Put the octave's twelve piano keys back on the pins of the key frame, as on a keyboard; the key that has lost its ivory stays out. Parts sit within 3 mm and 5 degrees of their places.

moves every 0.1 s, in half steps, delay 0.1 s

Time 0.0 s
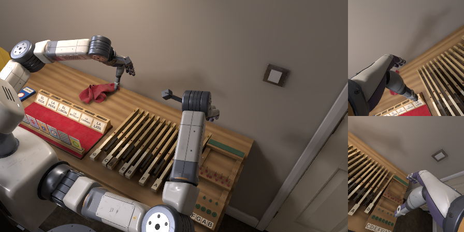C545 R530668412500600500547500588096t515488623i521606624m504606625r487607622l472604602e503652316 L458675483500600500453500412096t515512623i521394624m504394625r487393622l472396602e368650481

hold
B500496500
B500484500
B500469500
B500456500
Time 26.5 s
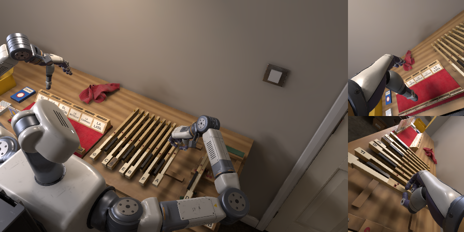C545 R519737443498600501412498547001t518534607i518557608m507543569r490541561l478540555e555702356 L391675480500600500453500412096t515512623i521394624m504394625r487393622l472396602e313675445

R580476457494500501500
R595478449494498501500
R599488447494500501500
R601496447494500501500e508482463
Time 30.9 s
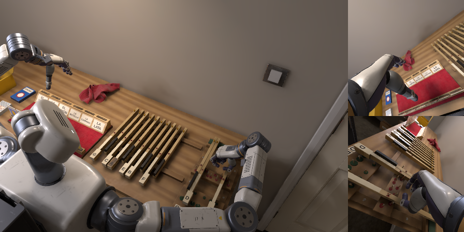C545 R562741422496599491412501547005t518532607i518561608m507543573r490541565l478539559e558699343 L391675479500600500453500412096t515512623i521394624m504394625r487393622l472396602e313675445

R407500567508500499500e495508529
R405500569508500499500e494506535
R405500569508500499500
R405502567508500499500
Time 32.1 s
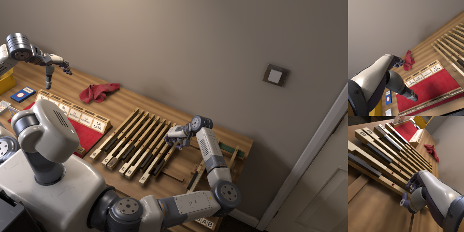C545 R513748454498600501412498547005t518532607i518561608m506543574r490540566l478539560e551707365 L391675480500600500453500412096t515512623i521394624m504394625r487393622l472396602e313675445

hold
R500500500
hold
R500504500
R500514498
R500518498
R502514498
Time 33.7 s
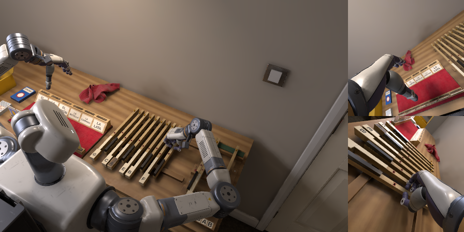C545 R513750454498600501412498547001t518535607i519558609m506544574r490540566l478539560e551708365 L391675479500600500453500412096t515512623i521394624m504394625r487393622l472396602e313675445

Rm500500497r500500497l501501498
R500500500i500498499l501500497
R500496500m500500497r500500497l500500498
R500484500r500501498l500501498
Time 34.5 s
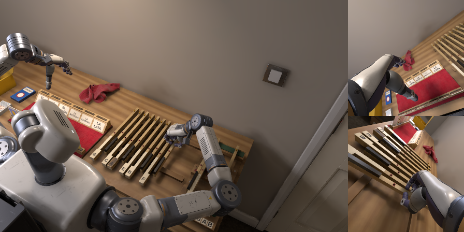C545 R513743454498600501412498547001t518534606i518558607m506544569r490541561l479540556e552706365 L391675479500600500453500412096t515512623i521394624m504394625r487393622l472396602e313675445

R500472500
hold
hold
R513496492
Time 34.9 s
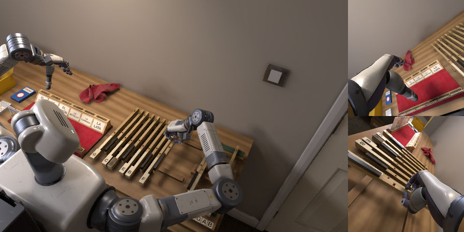C545 R513738454498600501412498547001t518534606i518558607m506544569r490541561l479540556e552704366 L391675479500600500453500412096t515512623i521394624m504394625r487393622l472396602e313675445

R530490483498500500500e510488481
R559482469e515484470
R580478459496500500500e518480460
R593480449496500500500
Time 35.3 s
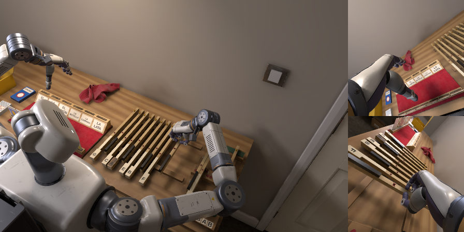C545 R521735450498600500412498547001t518534606i518558607m506544569r490541561l479540556e554702363 L391675480500600500453500412096t515512623i521394624m504394625r487393622l472396602e313675445

R599486447496500500500
R601494447496500500500
R601498447
R589504452
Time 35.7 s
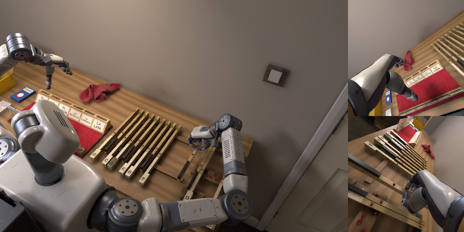C545 R540733439497600498412499547001t518534606i518558607m506544569r490541561l479540556e557699354 L391675479500600500453500412096t515512623i521394624m504394625r487393622l472396602e313675445

R574508460498498500500e505490475
R547512475
R525512487
R508508495
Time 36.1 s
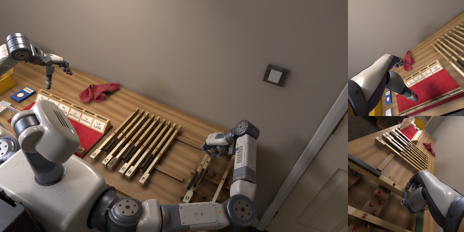C545 R554735432497600497411499547001t518534606i518558607m506544569r490541561l479540556e558698349 L391675479500600500453500412096t515512623i521394624m504394625r487393622l472396602e313675445

hold
R500500500
hold
hold
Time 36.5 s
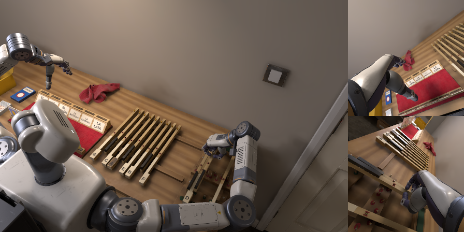C545 R554736432497600497411499547001t518534606i518558607m506544569r490541561l479540556e558698348 L391675479500600500453500412096t515512623i521394624m504394625r487393622l472396602e313675445

R500500500500502498500
hold
R500504500502502498500
R500512500
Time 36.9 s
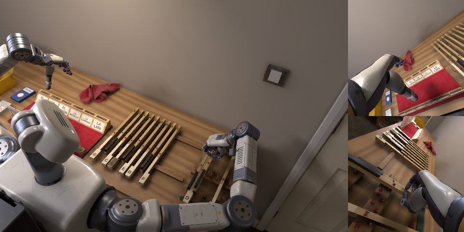C545 R554736432498600497412500547001t518534606i518558607m506544569r490541561l479540556e558698348 L391675479500600500453500412096t515512623i521394624m504394625r487393622l472396602e313675445

R500520500
R500524500
R500524502
R500524500
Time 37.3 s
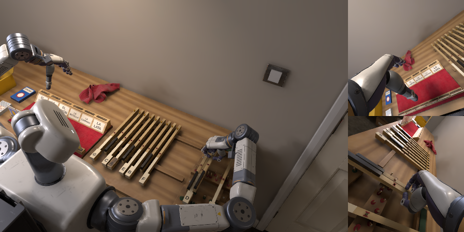C545 R554740432498600498412500548001t518534606i518558607m506544569r490541561l479540556e558699347 L391675479500600500453500412096t515512623i521394624m504394625r487393622l472396602e313675445

R500522500498500502500
R500516500496500502500
R500510502
hold
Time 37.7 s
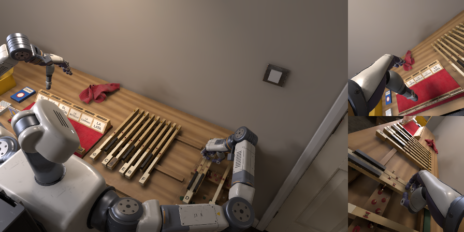C545 R554744432497600496412500548001t518534606i518558607m506544569r490541561l479540556e557701348 L391675479500600500453500412096t515512623i521394624m504394625r487393622l472396602e313675445

R500500500
hold
hold
Rt500501500i500499500
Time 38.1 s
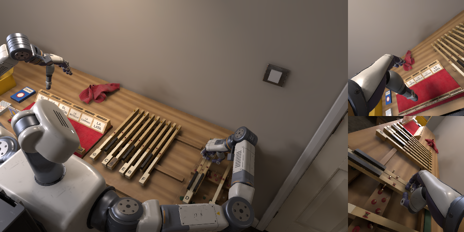C545 R554744432497600496412500548001t518534606i518558607m506544569r490541561l479540556e557701348 L391675479500600500453500412096t515512623i521394624m504394625r487393622l472396602e313675445

Rt499500500i500499500
Rt500498500i500502500
Ri499504500m500500501r500500501l500500501
Rm500500502r500500502l500500502
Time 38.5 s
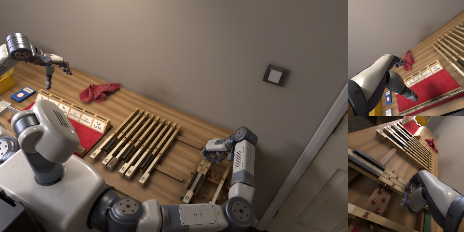C545 R554744432497600496412500548003t517533606i518558608m506544569r490541561l479540556e557701348 L391675479500600500453500412096t515512623i521394624m504394625r487393622l472396602e313675445

Rm500500502
R498496500i500501500m500500502r500500502
R494490503m500500502r500500502l500500501
R477486509m500500502
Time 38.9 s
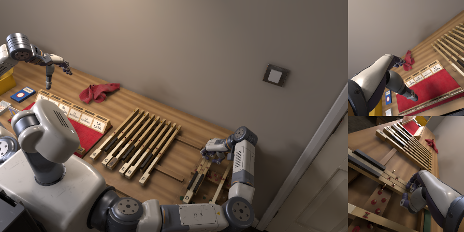C545 R554743432497600496412500548005t518532606i518562608m506544571r490541564l478540558e557701348 L391675479500600500453500412096t515512623i521394624m504394625r487393622l472396602e313675445

R447486516m500500502r500500502
R418490525502500500500m500500502r500499501l500499501
R399496531504500500500e497506510
R391500534506500499500l501499501e496506517
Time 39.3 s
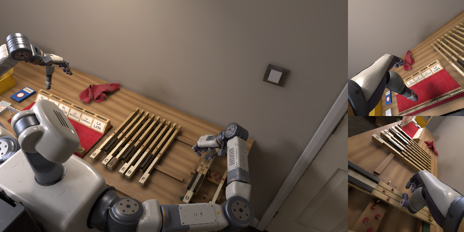C545 R543741436498600497412500548005t518532606i518562608m506543574r490540566l478540559e557702349 L391675479500600500453500412096t515512623i521394624m504394625r487393622l472396602e313675445

R389502534e495504525
R392506538504500500500
R394516544504500500500
R402524545504500502500
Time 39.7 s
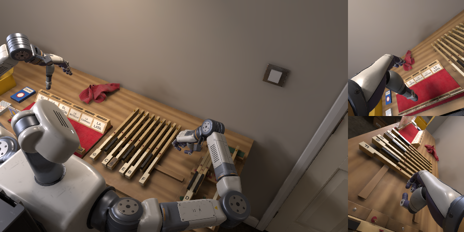C545 R521742443499600499412499548005t518532606i518562608m506543574r490540566l479539559e556703354 L391675479500600500453500412096t515512623i521394624m504394625r487393622l472396602e313675445

R410528544
R430524536502500500500
R453518525
R475510515
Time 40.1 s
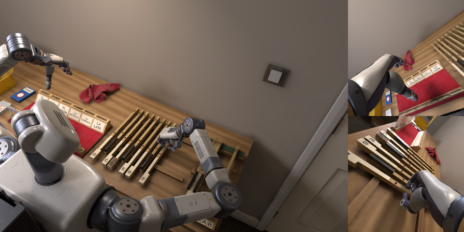C545 R504747451499600501412498547005t518532606i518562608m506543574r490540566l479539559e552707364 L391675480500600500453500412096t515512623i521394624m504394625r487393622l472396602e313675445

hold
hold
hold
R500508498
R500516498
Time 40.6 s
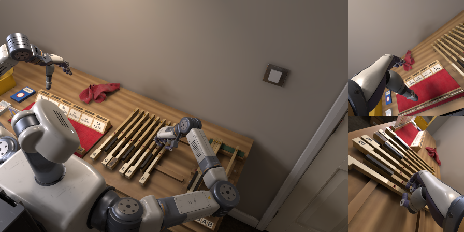C545 R502748452499600501412498547005t518532606i518562608m506543574r490540566l479539559e551708366 L391675479500600500453500412096t515512623i521394624m504394625r487393622l472396602e313675445

R500518498
R500512500
hold
hold
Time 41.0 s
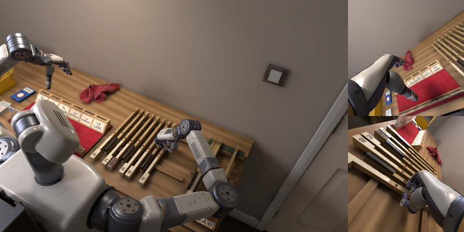C545 R502750452499600501412498547005t518532606i518562608m506543574r490540566l479539559e550709366 L391675479500600500453500412096t515512623i521394624m504394625r487393622l472396602e313675445

Rt500505500i500495500
hold
hold
Rt500498500i500499500
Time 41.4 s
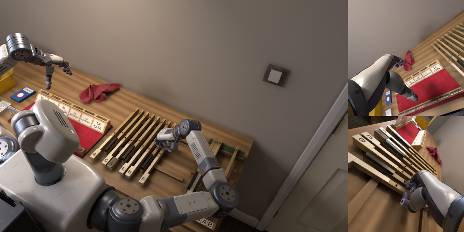C545 R502750452498600501412498547001t518535606i518559608m506543574r490540566l479539559e550709366 L391675479500600500453500412096t515512623i521394624m504394625r487393622l472396602e313675445

Rt500499499i500498499m500500499r500501499l500500499
Rm500500497r500500497l500500498
Rt500501499i500498499m500500497r500500497l500500497
R500498500m500500497r500500497
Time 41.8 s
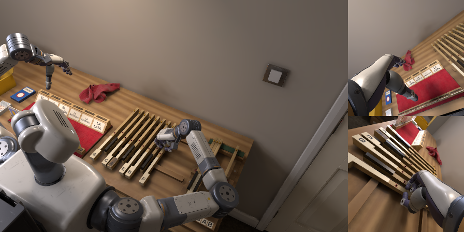C545 R502750452498600501412498547001t517534606i518558607m506543573r490540565l479539558e550709366 L391675479500600500453500412096t515512623i521394624m504394625r487393622l472396602e313675445

R500492500r500501498l500501498
R500474500t500502500m500500498
R500456500e506476503
R500440500i500498499e507468505
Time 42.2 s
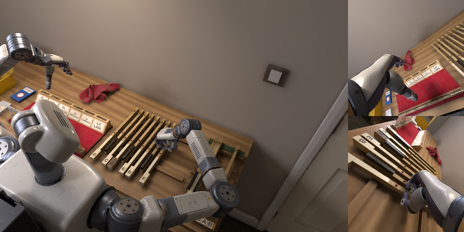C545 R502749452499600501412498547001t517534606i518558607m506543570r490541562l478540556e551709366 L391675480500600500453500412096t515512623i521394624m504394625r487393622l472396602e313675445

R500438500r500500499e505470508
R500458500
R500484500
hold
